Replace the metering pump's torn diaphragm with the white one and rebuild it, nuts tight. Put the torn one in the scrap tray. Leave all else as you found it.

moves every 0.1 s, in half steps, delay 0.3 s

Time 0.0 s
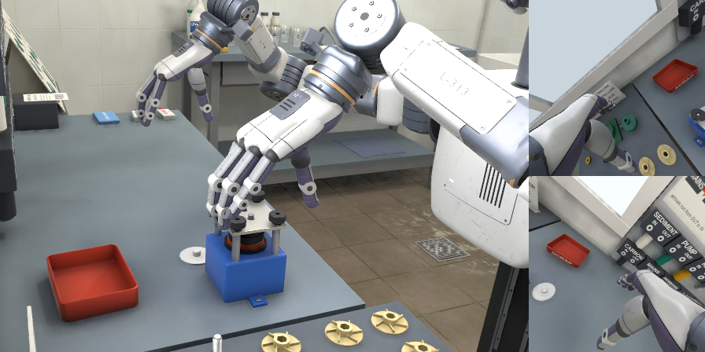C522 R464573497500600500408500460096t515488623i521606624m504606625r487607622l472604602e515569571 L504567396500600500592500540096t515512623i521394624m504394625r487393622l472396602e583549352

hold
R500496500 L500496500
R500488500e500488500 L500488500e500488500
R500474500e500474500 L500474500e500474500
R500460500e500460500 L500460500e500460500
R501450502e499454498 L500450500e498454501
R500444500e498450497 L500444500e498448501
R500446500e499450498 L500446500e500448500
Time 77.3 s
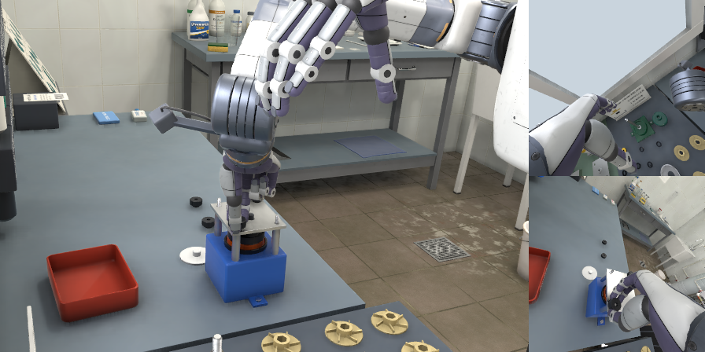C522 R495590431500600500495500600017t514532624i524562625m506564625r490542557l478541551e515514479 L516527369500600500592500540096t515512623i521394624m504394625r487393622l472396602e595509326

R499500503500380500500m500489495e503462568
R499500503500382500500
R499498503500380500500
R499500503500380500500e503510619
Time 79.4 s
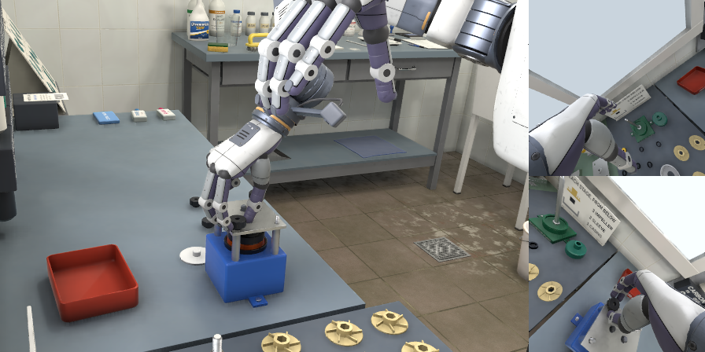C522 R495590432500600500413500451025t515528624i524568625m506569625r490543556l478542551e517507522 L515527370500600500592500540096t515512623i521394624m504394625r487393622l472396602e595509325

R499500498503622501500t500498500r500499504l501499504e492508389
R500502500502620499500r500499504l500499503e500506396
R502502499502620499500i500501500m500501500l501497504
R502500499502618499500r500500502l501498503e503524430
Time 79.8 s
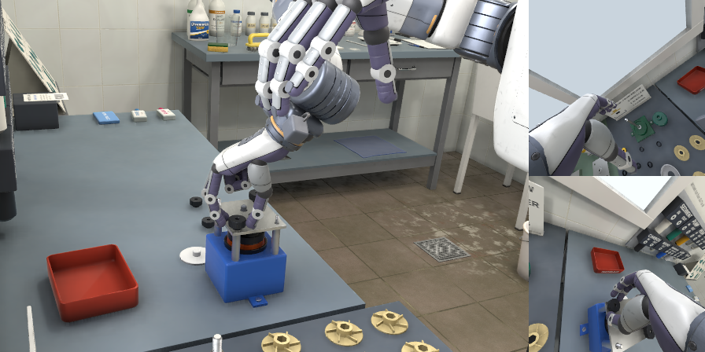C522 R495590431500600499405500531027t515526624i524568625m506568625r490542558l478541552e513509503 L516527369500600500592500540096t515512623i521394624m504394625r487393622l472396602e595509325

R500500500502618499500r500500502e508510434
R498500501500620500500r500500502l500500502e508506441
R497500499501620502500r500500502
R500500500500620500500r500500502
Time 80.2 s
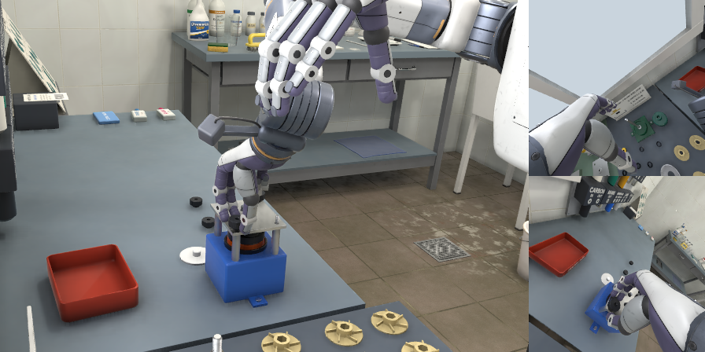C522 R495590431501600500459501591029t514525624i524569625m506569625r490541562l479538557e513513486 L516527369500600500592500540096t515512623i521394624m504394625r487393622l472396602e595509326

R498502501500618500500l500501501
R497500502500620500500r500499501
R499500503500620500500r500499501
R499500503498618501500r500499501e489510556
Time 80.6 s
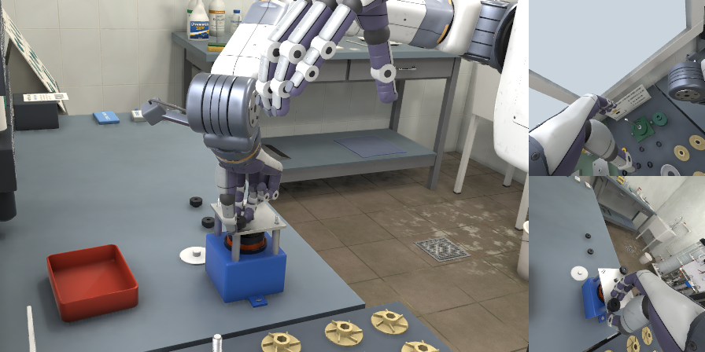C522 R495590431500600500540500591029t514525624i524569625m506569625r490541564l478538558e514516478 L516527369500600500592500540096t515512623i521394624m504394625r487393622l472396602e595509326

R499500503498618501500
R499500503500620500500
R501500502499620498500
R501500502498618501500
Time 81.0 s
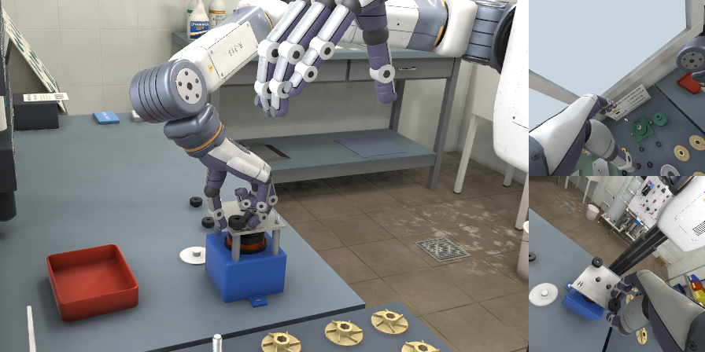C522 R495590432499600500595501532029t514525624i524569625m506569625r490540566l478539559e513521484 L515527369500600500592500540096t515512623i521394624m504394625r487393622l472396602e595509325

R501498502498618501500
R503500501498620501500
R503500501498620501500
R504498499498598501500
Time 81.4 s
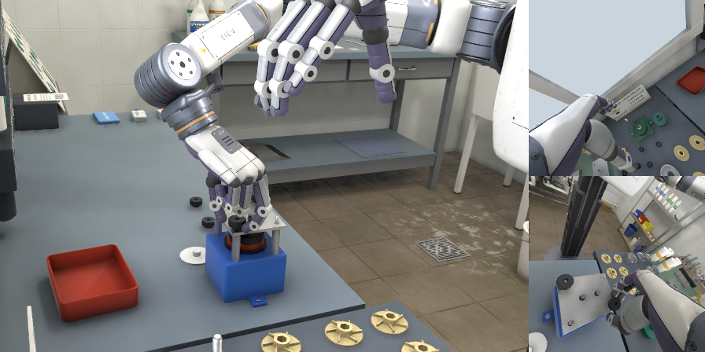C522 R495590432500600501587501451029t514525624i524569625m506569625r490540566l478539559e512521503 L515527369500600500592500540096t515512623i521394624m504394625r487393622l472396602e595509326

R504498499497554502500
hold
hold
hold
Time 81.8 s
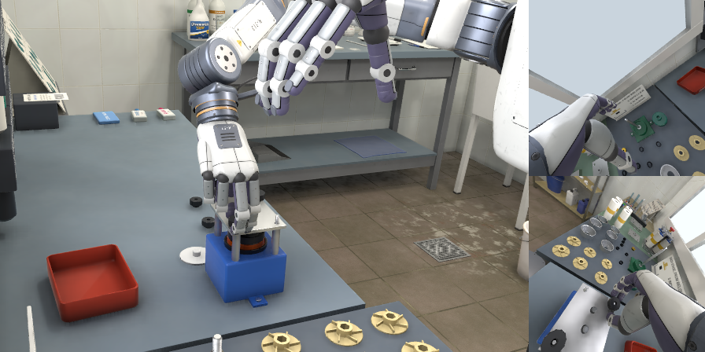C522 R495590432500600501531501405029t514525624i524569625m506569625r490540566l478539559e516515522 L516527370500600500592500540096t515512623i521394624m504394625r487393622l472396602e595509326

R499500503500498500500t501503500i499495500m500495500
R499500503500496500500t501509500
R499500503500496500500t500504500i500495500m500495500
R500500500500492500500t500503501i500500499m500499500
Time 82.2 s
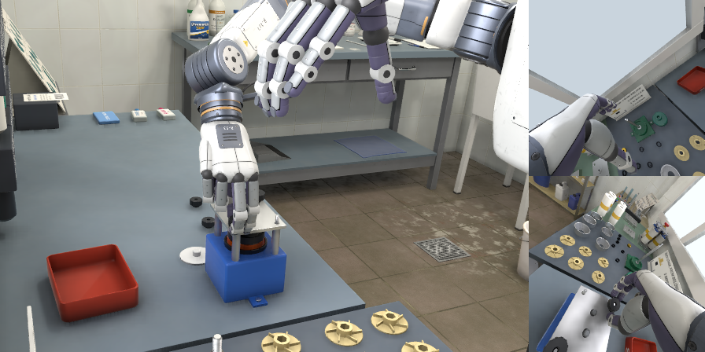C522 R495590432500600500529500404029t514525624i524569625m506569625r490540566l478539559e517514524 L515527369500600500592500540096t515512623i521394624m504394625r487393622l472396602e595509326

R500500500500478500500t500502499i500497499m500498499
R500500500500460500500t501511497i499493499m500494498r500500498l501500499
R498502501500428500500t502518493i498489497m499490496r500500497l501500497
R498502501502400499500t501516494
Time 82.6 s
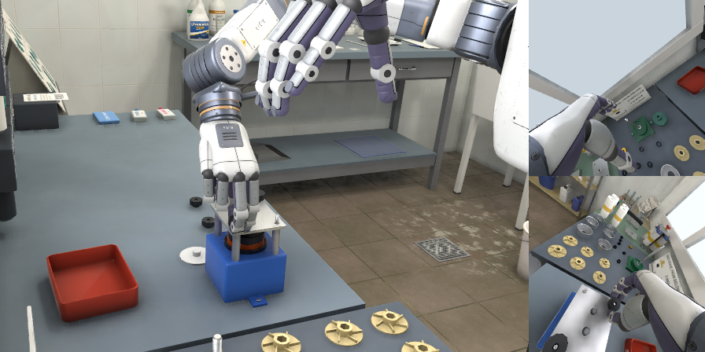C522 R495590432500600500533500406021t515530625i524566625m506565626r490540566l478539559e517515524 L516527369500600500592500540096t515512623i521394624m504394625r487393622l472396602e595509326

R499500498502382499500t501517495i498489497m500489496r500500497l501500497
R500500500500380500500t501517495i499488497m500489496r500500497
R500500500500378500500t501519494m500489496l501501498
R500500500501380502500t501520493r500500497l500500498
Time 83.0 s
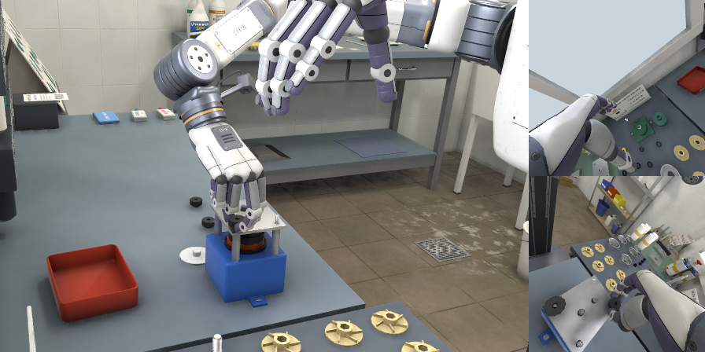C522 R495590432500600500577500436017t515533623i523564625m506564625r490540563l479539557e513520515 L516527369500600500592500540096t515512623i521394624m504394625r487393622l472396602e595509326

R500500500503380501500t502520493l500500498
R498500501503380501500r500501497l500500498e510488416
R500500500500382500500e511474434
R500500500500380500500e514456449
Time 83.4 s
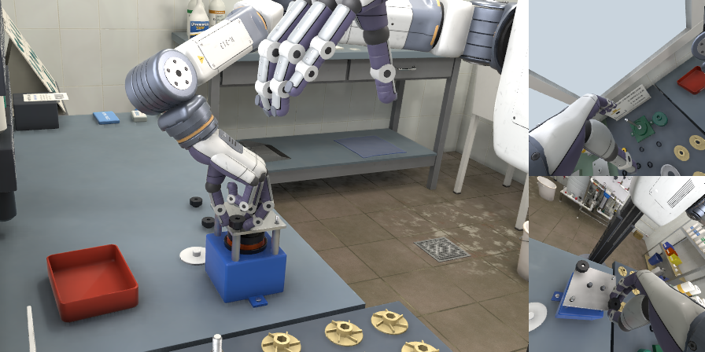C522 R495590431500600499599501515017t515532624i524563625m506564625r491540559l479539554e512524493 L515527369500600500592500540096t515512623i521394624m504394625r487393622l472396602e595509326

R500500500500380500500r499501499l500501499
R500500500501380502500
R498500501500380500500
R498500501500380500500t503521493r500501499l500501499e503456522
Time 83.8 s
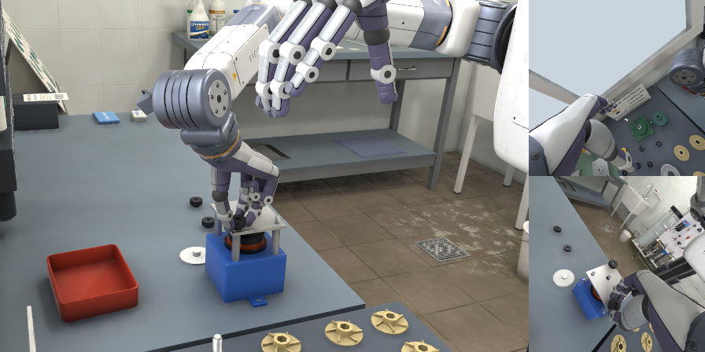C522 R495590431500600499555500583017t514532624i524563625m506564625r491541557l479540552e514519479 L516527369500600500592500540096t515512623i521394624m504394625r487393622l472396602e595509326

R498500501500382500500
R499500503500382500500
R498500501500382500500
R498500501500380500500
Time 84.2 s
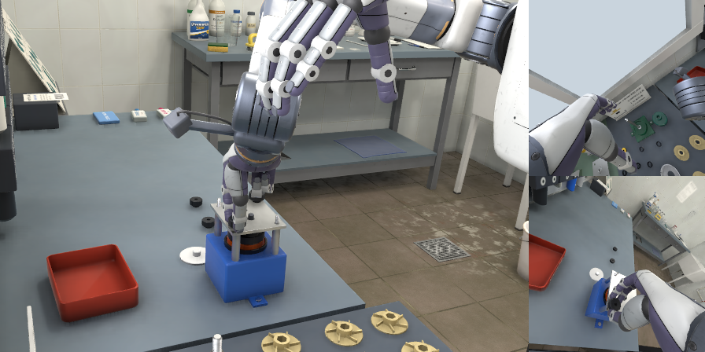C522 R495590431500600500475500597017t514532624i524562625m506563625r490542556l478541551e515511479 L516527369500600500592500540096t515512623i521394624m504394625r487393622l472396602e595509326

R498500501500380500500
R499500503500380500500
R501500502499382498500
R501500502499382498500e508526625
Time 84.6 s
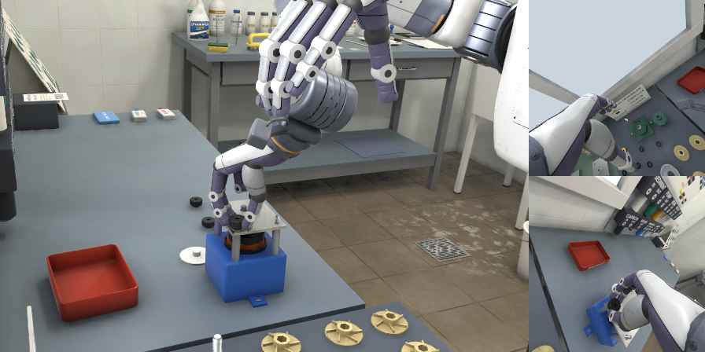C522 R496590431500600501411500546017t515531624i524562625m506563625r490542556l478541551e515504491 L516527369500600500592500540096t515512623i521394624m504394625r487393622l472396602e595509325

R499500503497382499500e513538626
R499500503497390499500
R498500501497426499500
R499500498497470499500i497488496r500501500
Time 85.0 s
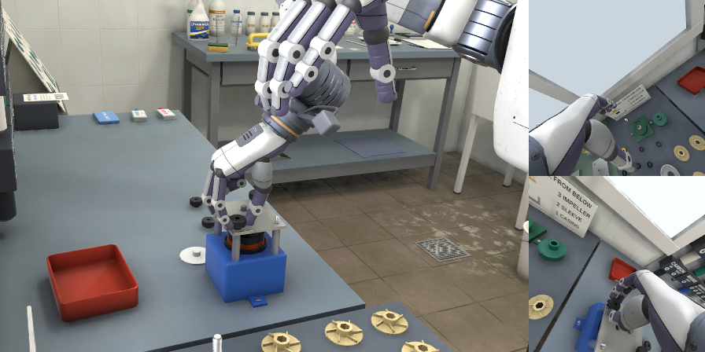C522 R496590432500600502406501466016t515532624i524563625m506563625r490542556l478541551e516503512 L515527369500600500592500540096t515512623i521394624m504394625r487393622l472396602e595509325

R499500498
hold
hold
hold
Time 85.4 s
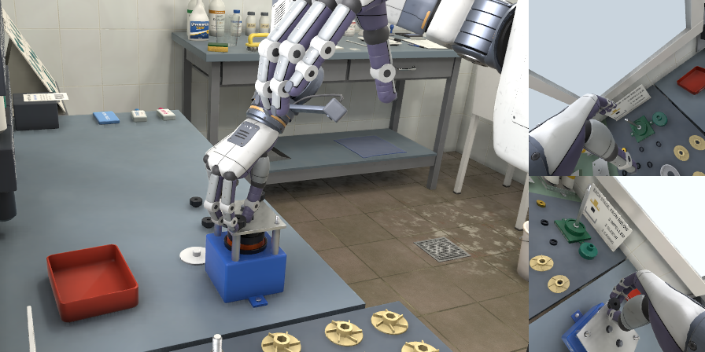C522 R496590432499600501429500429017t516532624i524563625m506563625r490543556l478541551e519506524 L516527369500600500592500540096t515512623i521394624m504394625r487393622l472396602e595509325

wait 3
R497500499500502500500t501512496i499494498m500495498e498508501
R497500499500508500500t500501500i500499500m500499500e497516502
R497500499500522500500t500498500i500502500m500502500e494524495
R497502499500542500500t500497500i500504500m500504500
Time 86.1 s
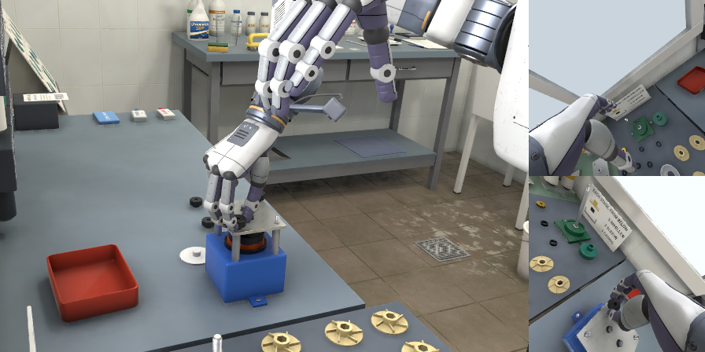C522 R496590432500600500429500430017t516532624i523563625m506563625r490543556l478541551e519506524 L516527369500600500592500540096t515512623i521394624m504394625r487393622l472396602e595509326

R499502498500574500500t500495500i500506500m500506500r500499502l500499501
R501502497500600500500m500504500l500499503
R502500496501616502500i500502500r500498506l501498506
R501500497503618501500t500499500r500499504e482504389
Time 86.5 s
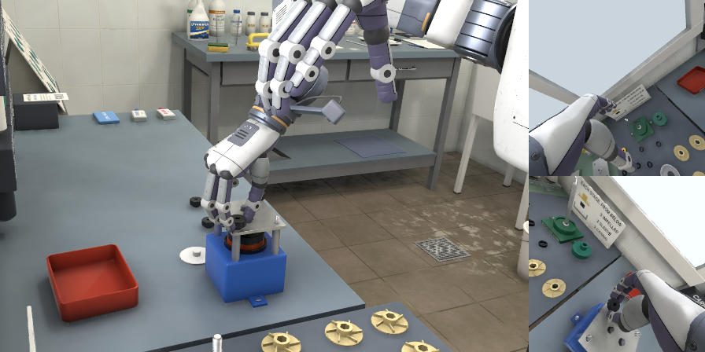C522 R495590432500600500419500442022t515528625i523565625m506565625r490543556l478541551e517510524 L516527370500600500592500540096t515512623i521394624m504394625r487393622l472396602e595509325

R501500497502622499500i500499500e490500389
R499500498502622499500r500500502l500500503
R500500500502620499500l500500502e500514408
R500500500502620499500r500500502l500500502e505510415
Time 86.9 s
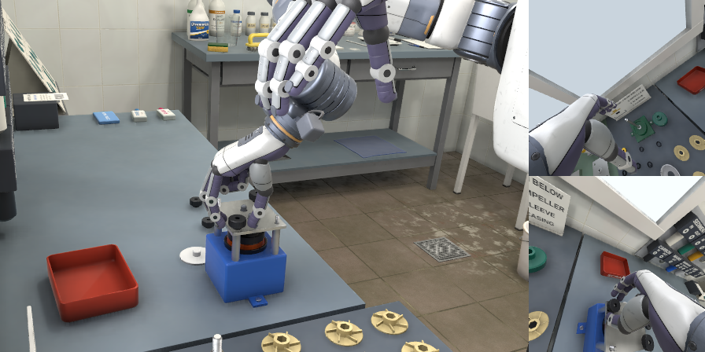C522 R495590431500600500401500512030t515525625i523569626m506569625r490541561l479539556e513512506 L516527369500600500592500540096t515512623i521394624m504394625r487393622l472396602e595509326

R500500500503620501500r500500502e510498423
R500500500503618501500r500500502e513494433
R499498498500618500500e509504453
R499498498498620501500r500499501
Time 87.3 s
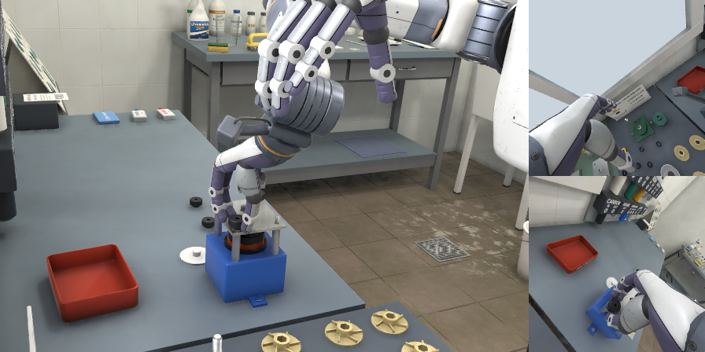C522 R495590431501600499443501582029t515525625i523569626m506569625r490541563l479539559e513513488 L515527369500600500592500540096t515512623i521394624m504394625r487393622l472396602e595509326

R498502501500620500500
R499502503500620500500
R498500501500618500500
R498500501500618500500
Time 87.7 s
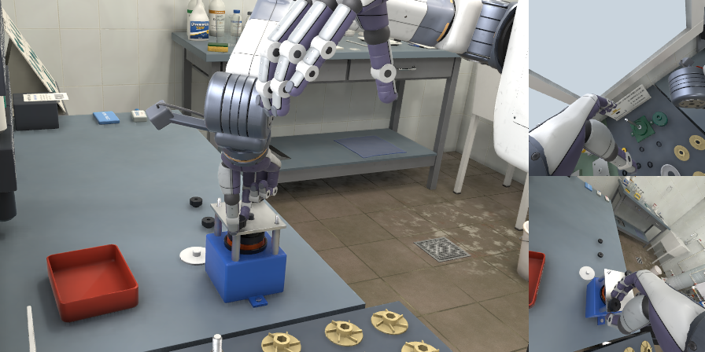C522 R495590431500600500523500597029t515525625i523569626m506569625r490541565l479539559e515515478 L516527369500600500592500540096t515512623i521394624m504394625r487393622l472396602e595509326

R499500503500620500500e490508567
R501502504498618501500
R499500503498618501500
R501500502498618501500
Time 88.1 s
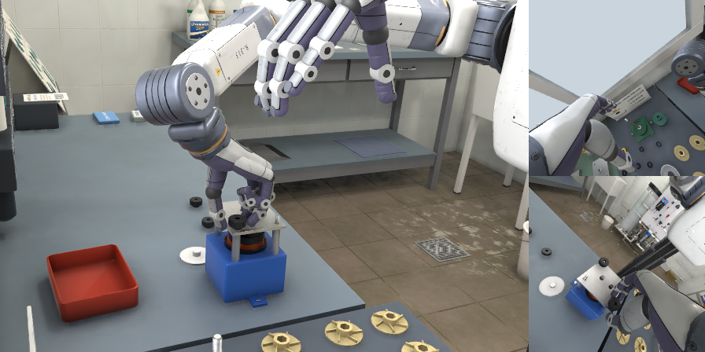C522 R495590431500600500587500549029t515525625i523569626m506569625r490540566l479539559e513521482 L515527369500600500592500540096t515512623i521394624m504394625r487393622l472396602e595509325

R501498502498618501500
R501498502498620501500
R501498502498620501500
R504500502498612501500
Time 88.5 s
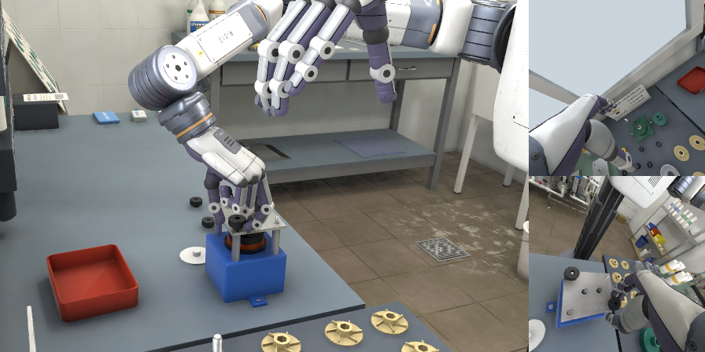C522 R495590431500600501595501468029t515525625i523569626m506569625r490540566l479539559e512521500 L515527370500600500592500540096t515512623i521394624m504394625r487393622l472396602e595509325

R504500499496574501500
R504500499496532501500
R502500499
hold
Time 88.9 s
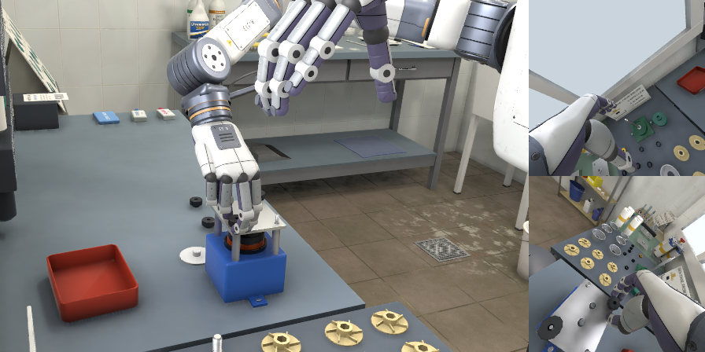C522 R494590432500600501542501409029t515525625i524569626m506569625r490540566l479539559e515515521 L515527370500600500592500540096t515512623i521394624m504394625r487393622l472396602e595509325

hold
R499500503501496502500t500506500i500494500m500495500
hold
R498500501500496500500t500506500i500494500m500495500
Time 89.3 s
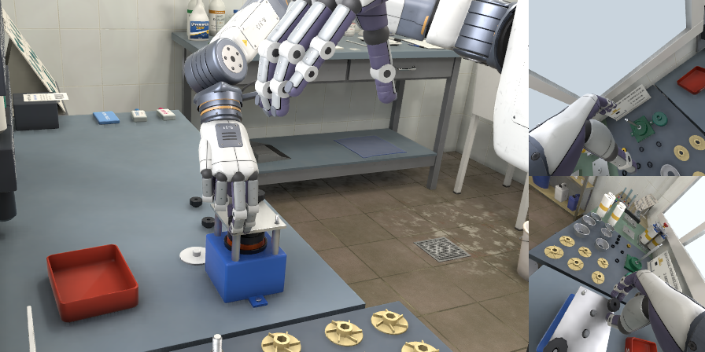C522 R495590432500600500528500404029t515525625i524569626m506569625r490540566l479539559e517514524 L515527369500600500592500540096t515512623i521394624m504394625r487393622l472396602e595509325

R500500500500492500500t500505500i500499500
R498502501500478500500t500507497i499494498m500496498
R498502501500460500500t501515495i499490497m500493497r500500497l500500498
R498502501502428499500t501518493i498488496m500491496l501500497
